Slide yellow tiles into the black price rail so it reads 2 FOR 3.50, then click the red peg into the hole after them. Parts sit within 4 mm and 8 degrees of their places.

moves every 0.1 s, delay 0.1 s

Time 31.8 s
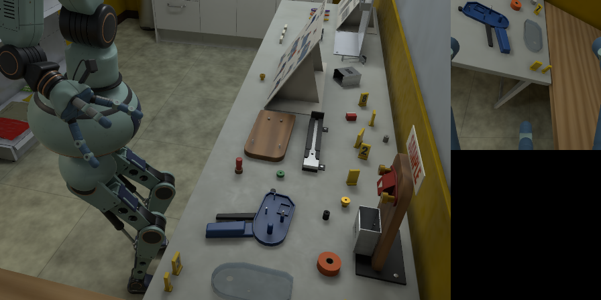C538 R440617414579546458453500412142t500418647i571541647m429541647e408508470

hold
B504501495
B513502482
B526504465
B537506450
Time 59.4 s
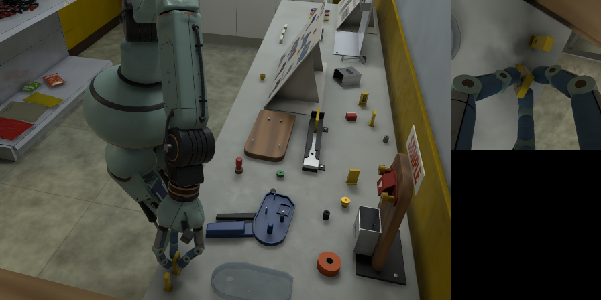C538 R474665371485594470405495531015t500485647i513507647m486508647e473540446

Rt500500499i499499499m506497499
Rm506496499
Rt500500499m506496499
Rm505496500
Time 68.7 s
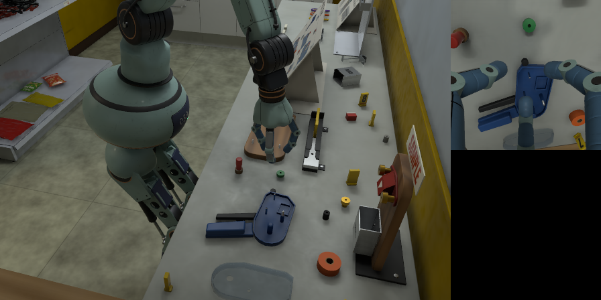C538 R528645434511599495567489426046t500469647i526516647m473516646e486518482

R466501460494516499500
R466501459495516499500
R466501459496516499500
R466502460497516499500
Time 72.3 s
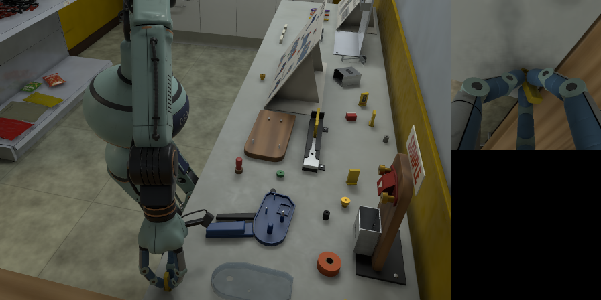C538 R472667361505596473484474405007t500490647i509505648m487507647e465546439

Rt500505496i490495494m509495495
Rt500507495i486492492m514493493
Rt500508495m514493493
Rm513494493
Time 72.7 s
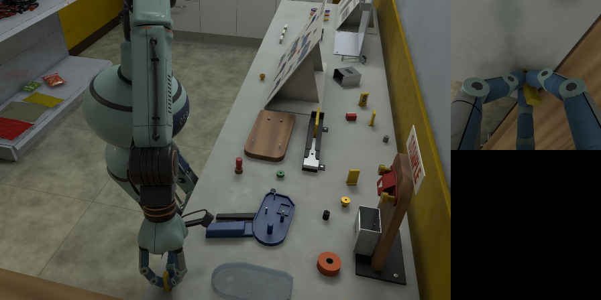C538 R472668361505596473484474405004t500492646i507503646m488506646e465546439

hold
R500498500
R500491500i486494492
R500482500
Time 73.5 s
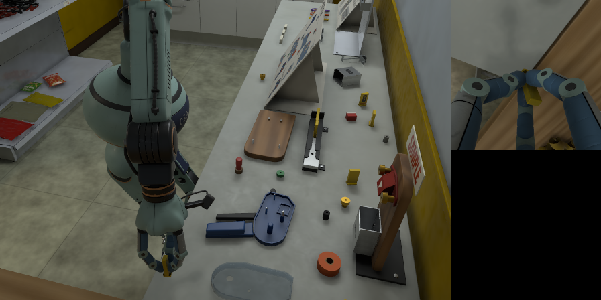C538 R474652364505596473491474404003t500492646i507503646m489506646e465536446

R529486531500471506500
R534494536500467507500
R537496538500466507500i486495493m514495493
R538496539499464507500
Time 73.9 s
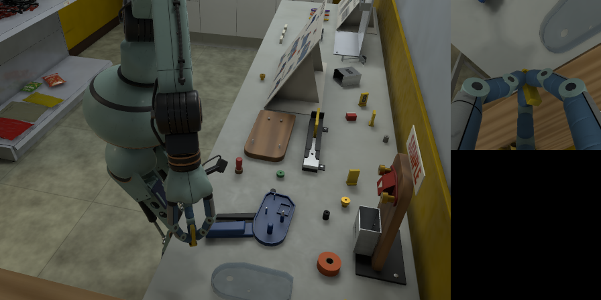C538 R486648377507597475533474409003t500492646i507503646m489506646e469530453

R536497539499464506500
R536497539499465506500
R537497539500464506500
R537498539500464506500
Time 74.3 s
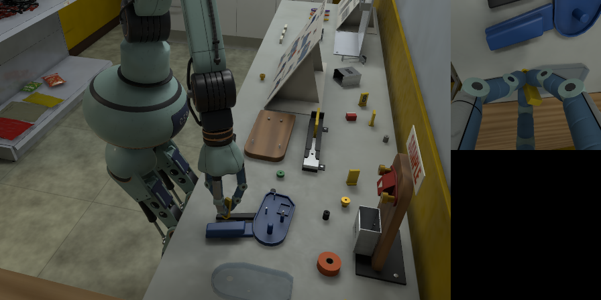C538 R502647394510597477577478440003t500492646i507503647m489506646e476524463

R537498538501465506500
R536499538502465506500
R537500538503464506500
R537501538504464506500
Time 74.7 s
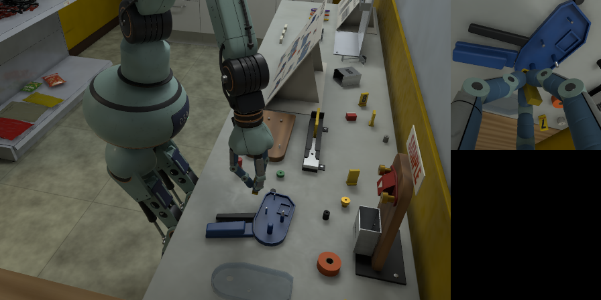C538 R520646413511598486599489495003t500492646i507503647m489506646e484521473

R536502537505465505500
R536503537506464505500
R537503537507464504500
R536502537507465502500
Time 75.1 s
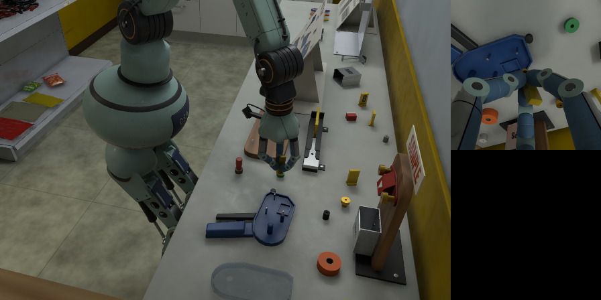C538 R534647428507600497591495541003t500492646i507503647m489506646e489523476

R536503537508465501500m514495492
R536503537508465500500i485496491
R535503535508466499500
R532505533508468498500
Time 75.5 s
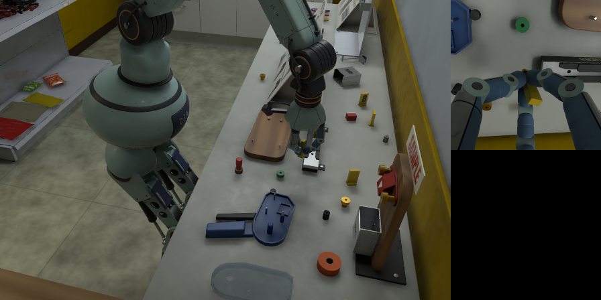C538 R550648445503599511559489580003t500492645i507504647m489506646e498527479

R524513525507476498500
R517521517505484498500
R509524509502491498500
R503520502
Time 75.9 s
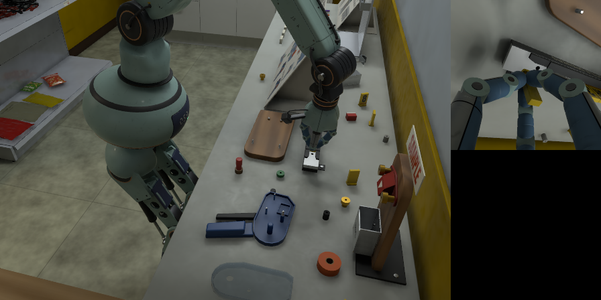C538 R559655455500598520529481594003t500492645i507504646m489506646e506534480

R500512500
Rt500506497i486496492m515496492
hold
hold
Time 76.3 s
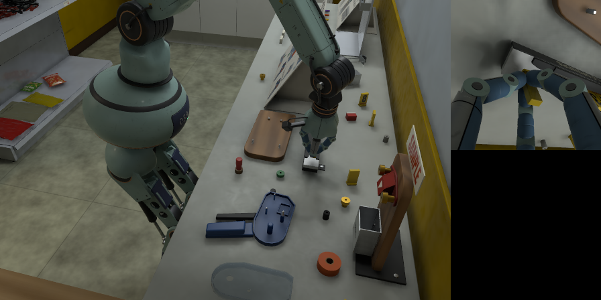C538 R559659455501598520528481594003t500492645i507504647m489506646e508537479

R499503500501500500500
R498507500
R499507502501499500500
R501505505
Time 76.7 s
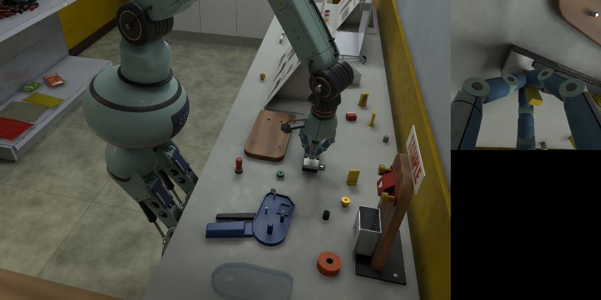C538 R559661455501598521528480594004t500492645i507504647m489507646e509538478

R502502508501500500500
R502501510
R503500511
R503500511
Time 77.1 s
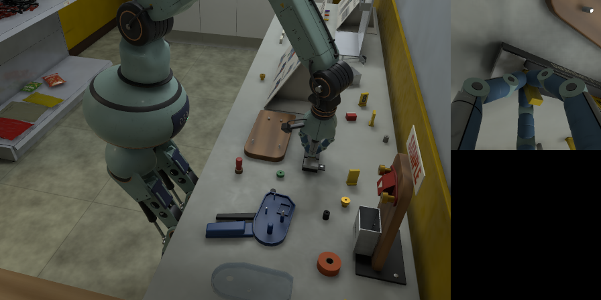C538 R560662459501598522528479594004t500492645i508504647m489507646e510538480

R502500508
R501501505
R500502503
R500502502
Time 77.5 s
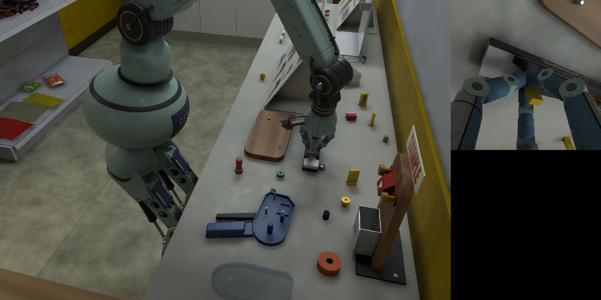C538 R561662462501598522528479594004t500492645i508504647m489507646e510538481

R501501505
R503500511
R505500519
R506500525
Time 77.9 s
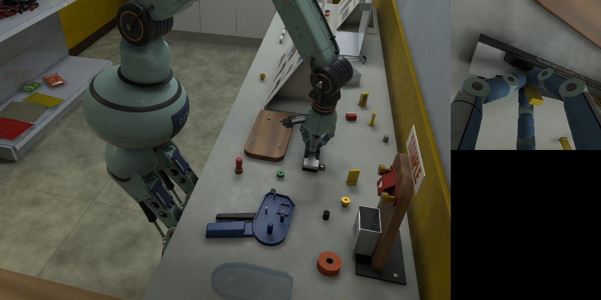C538 R561662465501598522528479594004t500492645i508504647m489507646e511538482

R507499528
R506499527
R505500521
R503500514
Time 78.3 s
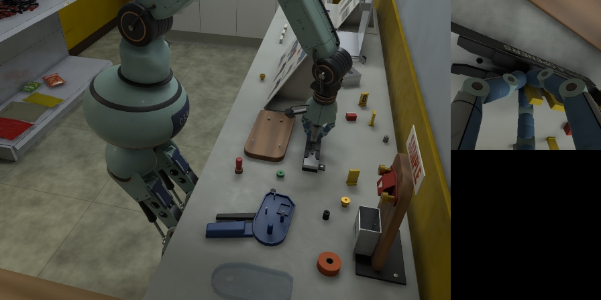C538 R565662478501598522528479594004t500492646i507504647m489507646e512536489

R501500507
hold
hold
R500500500
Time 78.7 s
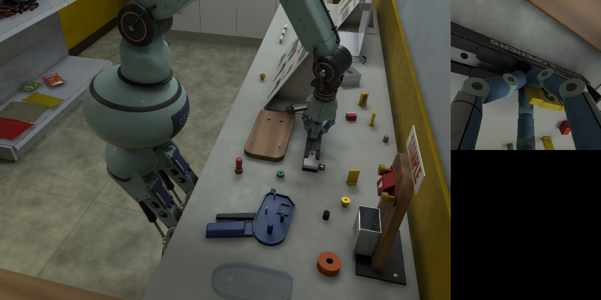C538 R565662479501598522528479594004t500492646i507504647m489507646e512536490

Rt500504498i488497494m511496494
R500499500t500501499i496499498m504499498
Rt500499500i501501500m499501500
R500499500t500497500i503502500m498502500
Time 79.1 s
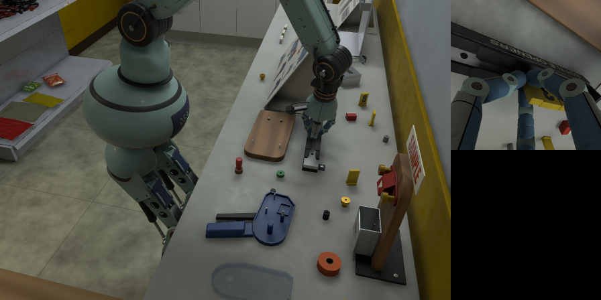C538 R565662479501598522528479594006t500491646i508504647m488507646e512536490

R500498500t500495500i504503500m496502500
R500491498t500483500i517510499m485509499
R501483497t500481501i517510500m484509500
R505473497498499498500t500485501m490506501
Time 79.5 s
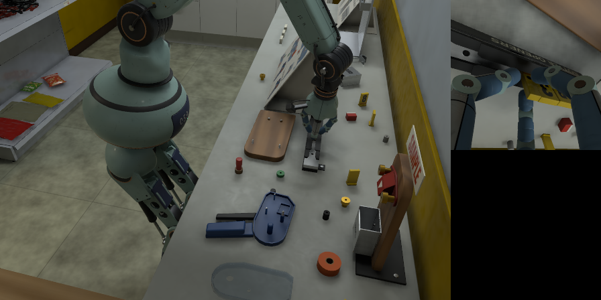C538 R565658479501598522528479594034t500477646i521512646m476513646e511534490

R512468500496497496500
R525475510492493491500t500497500
R538485519488490486500
R545491525488488485500
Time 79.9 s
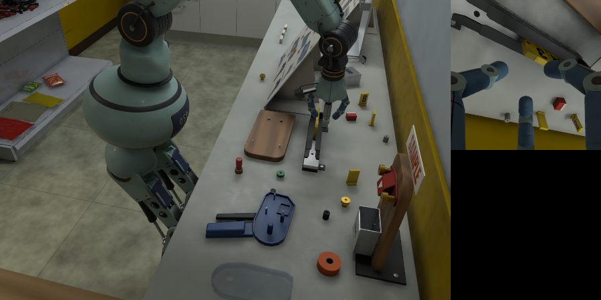C538 R576648482512599511516487598046t500469647i527515647m473516647e508528497

R547493525490488487500
R548496525495487491500
R548498525501486496500
R548500523508486500500
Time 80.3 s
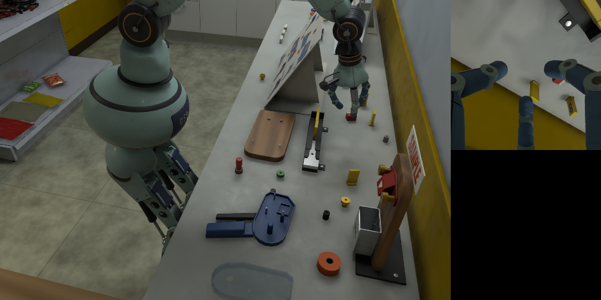C538 R596645493523597507496494600047t500469647i527515647m473516647e514533503

R548503522512486503500
R542508520513487503500
R533513518511489502500
R520516513507494501500
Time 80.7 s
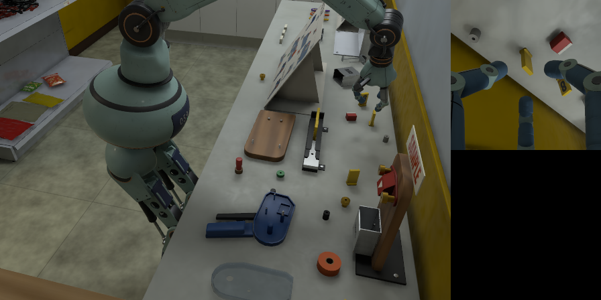C538 R613647502516596525479479595047t500469647i527515647m473516647e524548502

R509516508
R502510504
hold
R500501500500500500500
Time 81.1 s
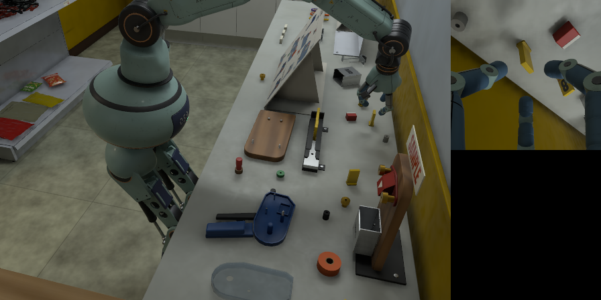C538 R616653505514595529476475594047t500469647i527515647m473516647e529559502

hold
hold
R501506501t500505500i495497500m505497500
R503514502501499499500
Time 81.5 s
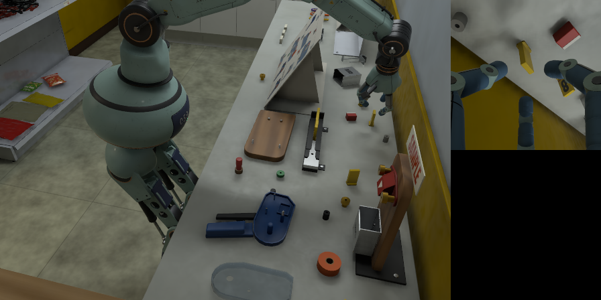C538 R616654505514595529476475594045t500470647i526515647m474515647e530560502

R504520504t500505500m505497500
R504522506t500505500i495497500m505497500
R503520506t500505500i495497500m505497500
R503516505t500505500i495497500m505497500
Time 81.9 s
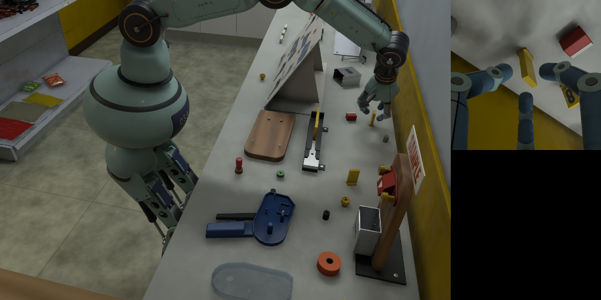C538 R618663508514594530475474593030t500477647i520511647m480512647e532566502

R502508503t500505500i495497500m506497500
R500504501t500505500i495497500m506497500
Rt500505500i495497500m506497499
Rt500505500i495497499m506497499
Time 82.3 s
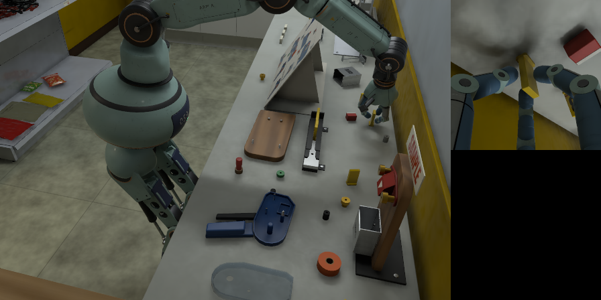C538 R619665508515594530475474593019t500482647i515509647m486509647e533568503

Rt500505500i495497500m505497500
Rt500505500i499500500m505497500
Rt500504498i494497497m505497497
Rt500511494i484491490m515492490
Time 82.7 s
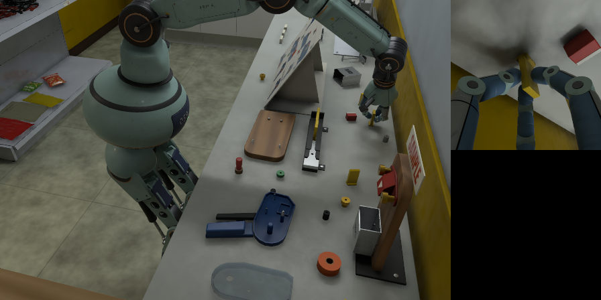C538 R619665508515594530475474593011t500487647i513508648m490506648e533568502

R500500500t500517489i475486482m522488482
Rt500517489i474485480m522489483
Rt500516490i473484480m521492485
Rt500515491i475483481m521491485
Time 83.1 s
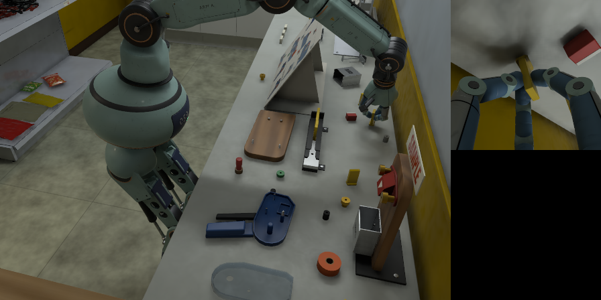C538 R619665508515594530475474593003t500491644i510508646m493500643e533568502

Rt500516491i476483482
hold
R500498500t500516490
R500492500
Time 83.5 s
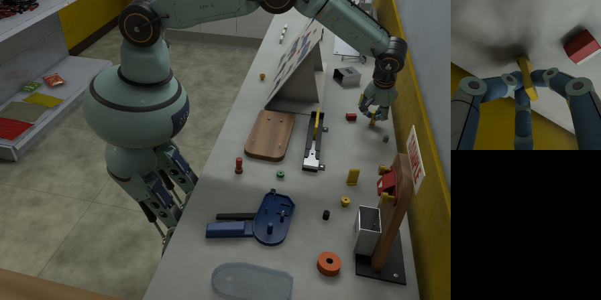C538 R619665508515594530475474593003t500491644i510508646m493500643e532567502

R500483500
R499470499
R498462498499503501500
R491465493499512503500
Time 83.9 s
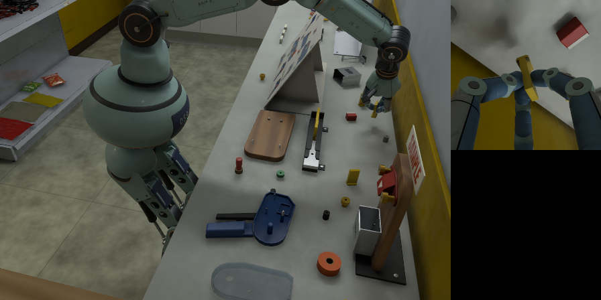C538 R618653508515594529477475594003t500491644i510508646m493500643e530560503

R485473488498522504500
R479484483498530504500
R476492480498534504500i477483483
R474496478498536504500
